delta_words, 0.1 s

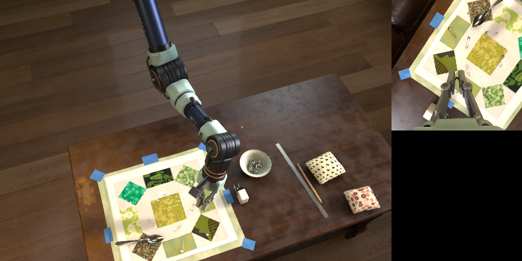R 23 1064 439, -22 92 -32, -82 0 57, 7. Base. Camera 1144, 0 83 55, 100 0 0

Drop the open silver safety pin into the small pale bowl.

R right 25 up 3 away 19 ccw 10 close 1 B500500500
